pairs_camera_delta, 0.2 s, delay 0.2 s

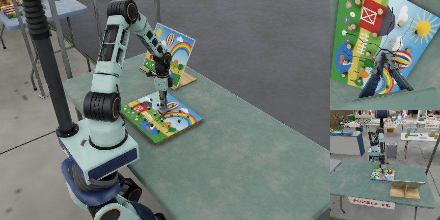R -6 -24 1659, 3 80 59, 28 -58 77, 12. Base. Camera 1019, -3 -80 -59

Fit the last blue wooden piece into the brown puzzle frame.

position x=+0 y=+5 z=+4 grip=-12
